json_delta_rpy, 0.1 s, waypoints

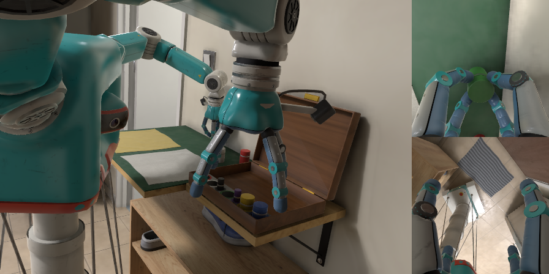R 343 -332 239, -1 -1 -100, -90 -43 1, 126, tips 0 -73 123, 72 0 123, 0 72 123, -72 0 123. L 446 512 55, 10 17 -98, 32 93 20, 29, tips 0 21 123, 22 0 122, 0 -21 123, -21 0 123. Base. Camera 226 -760 427, 14 95 -29, 99 -12 8

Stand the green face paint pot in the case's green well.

{"right": {"position": {"x": -0.3, "y": -0.7, "z": -0.2}}, "left": {"position": {"x": -3.8, "y": -42.5, "z": 70.2}, "rotation": {"roll": 0.1, "pitch": -0.1, "yaw": 0.0}, "grip": 0.11, "thumb": {"thumb_x": 0.0, "thumb_y": -9.8, "thumb_z": -4.0}, "index": {"index_x": -11.8, "index_y": 0.0, "index_z": -4.9}, "middle": {"middle_x": 0.0, "middle_y": 13.9, "middle_z": -5.9}, "ring": {"ring_x": 12.9, "ring_y": 0.0, "ring_z": -5.2}}}
